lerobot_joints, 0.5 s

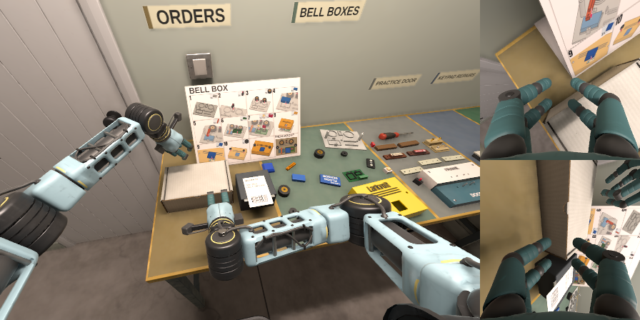R joints 51 22 -91 122 -4 -99 89, 437 -2 957, 82 2 -58, 58 1 82, 30, tips 19 -20 131, 19 26 131, -19 26 131, -19 -22 131. L joints 69 22 -65 64 62 -71 92, 666 113 979, 38 -20 -90, -56 -82 -5, 27, tips 19 23 131, 19 -20 130, -19 -20 131, -19 21 130. Torso joints 752. Base. Head -10 46. Camera 134 -13 1453, 69 -12 -72, -17 -99 0
{"right_j1.pos": 50.9, "right_j2.pos": 21.8, "right_j3.pos": -90.9, "right_j4.pos": 121.7, "right_j5.pos": -4.3, "right_j6.pos": -98.8, "right_j7.pos": 89.3, "right_grip.pos": 27, "right_thumb_x.pos": 18.9, "right_thumb_y.pos": -20.2, "right_thumb_z.pos": 131.3, "right_index_x.pos": 18.6, "right_index_y.pos": 26.2, "right_index_z.pos": 131.0, "right_middle_x.pos": -18.6, "right_middle_y.pos": 26.1, "right_middle_z.pos": 131.0, "right_ring_x.pos": -18.6, "right_ring_y.pos": -22.0, "right_ring_z.pos": 130.8, "left_j1.pos": 69.4, "left_j2.pos": 22.2, "left_j3.pos": -64.8, "left_j4.pos": 64.3, "left_j5.pos": 61.6, "left_j6.pos": -71.2, "left_j7.pos": 91.8, "left_grip.pos": 24, "left_thumb_x.pos": 18.6, "left_thumb_y.pos": 22.7, "left_thumb_z.pos": 130.9, "left_index_x.pos": 18.6, "left_index_y.pos": -20.0, "left_index_z.pos": 129.8, "left_middle_x.pos": -18.6, "left_middle_y.pos": -20.3, "left_middle_z.pos": 130.6, "left_ring_x.pos": -18.6, "left_ring_y.pos": 20.6, "left_ring_z.pos": 129.8, "t1.pos": 751.5, "forward.pos": 0.0, "left.pos": 0.0, "turn_left.pos": 0.0, "pan.pos": -9.7, "tilt.pos": 45.8}

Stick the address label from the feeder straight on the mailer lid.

{"right_j1.pos": 48.4, "right_j2.pos": 45.7, "right_j3.pos": -110.8, "right_j4.pos": 134.1, "right_j5.pos": -36.5, "right_j6.pos": -94.7, "right_j7.pos": 103.1, "right_grip.pos": 20, "right_thumb_x.pos": 18.9, "right_thumb_y.pos": -18.7, "right_thumb_z.pos": 131.3, "right_index_x.pos": 18.6, "right_index_y.pos": 19.5, "right_index_z.pos": 130.6, "right_middle_x.pos": -18.6, "right_middle_y.pos": 19.4, "right_middle_z.pos": 130.6, "right_ring_x.pos": -18.6, "right_ring_y.pos": -19.2, "right_ring_z.pos": 130.8, "left_j1.pos": 71.9, "left_j2.pos": 27.2, "left_j3.pos": -68.0, "left_j4.pos": 73.6, "left_j5.pos": 59.9, "left_j6.pos": -86.0, "left_j7.pos": 100.4, "left_grip.pos": 32, "left_thumb_x.pos": 18.6, "left_thumb_y.pos": 25.8, "left_thumb_z.pos": 131.0, "left_index_x.pos": 18.6, "left_index_y.pos": -26.5, "left_index_z.pos": 130.4, "left_middle_x.pos": -18.6, "left_middle_y.pos": -24.9, "left_middle_z.pos": 131.4, "left_ring_x.pos": -18.6, "left_ring_y.pos": 24.7, "left_ring_z.pos": 130.7, "t1.pos": 750.5, "forward.pos": 0.0, "left.pos": 0.0, "turn_left.pos": 0.0, "pan.pos": -9.7, "tilt.pos": 45.8}
